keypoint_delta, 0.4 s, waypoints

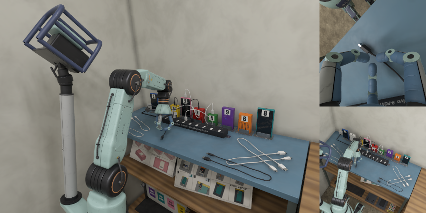R -39 490 937, -14 92 -35, 31 38 87, 15, tips 0 -15 132, 14 8 133, -13 7 133. Base. Camera 527, -4 34 94, 99 11 0

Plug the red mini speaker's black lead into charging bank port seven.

R472511453532530578527506576t500500500i499499500m501500500 B500500500
